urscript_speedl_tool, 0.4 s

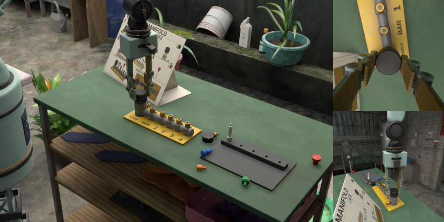R -99 863 1575, 0 100 0, -83 0 -55, 52. Base. Camera 976, 0 52 86, 100 -1 0

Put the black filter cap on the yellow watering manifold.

speedl(in_tool([0.000, 0.000, 0.001, -0.01, 0.02, 1.54]), a=5)
rq_move(193)
set_base([0.000, 0.000, 0.000])
